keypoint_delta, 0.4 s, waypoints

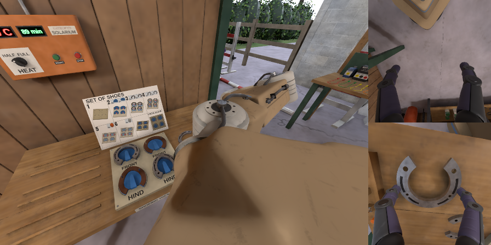R 212 590 531, -1 100 0, -84 -1 -54, 120, tips 0 -70 147, 0 66 147. L -362 519 -315, 0 100 0, 41 0 -91, 126, tips 0 74 147, 0 -73 147. Base. Head -75 39. Camera 617, 0 63 78, 100 0 0

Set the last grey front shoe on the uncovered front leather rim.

R456446500488500491512501509t500524504i500463502 L500500499500500500500500500t500500500i500500500 E501500
